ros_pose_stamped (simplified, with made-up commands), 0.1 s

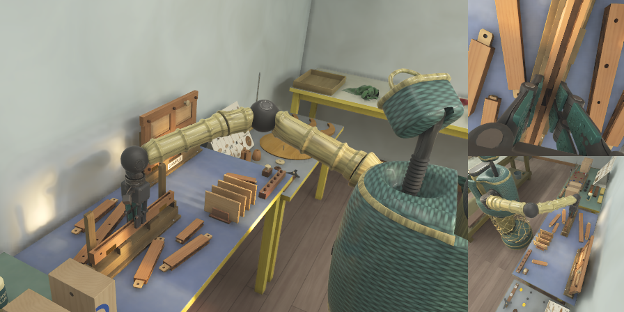R 843 126 119, 0 0 -100, 100 -1 0, 20. Base. Camera 88 1049 995, 36 -81 -46, -89 -45 8
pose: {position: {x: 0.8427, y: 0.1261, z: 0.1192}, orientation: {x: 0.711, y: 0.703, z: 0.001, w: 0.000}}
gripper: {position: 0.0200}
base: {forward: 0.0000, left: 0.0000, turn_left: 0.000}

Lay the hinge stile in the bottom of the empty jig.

pose: {position: {x: 0.8496, y: 0.1257, z: 0.1149}, orientation: {x: 0.711, y: 0.703, z: 0.002, w: 0.001}}
gripper: {position: 0.0081}
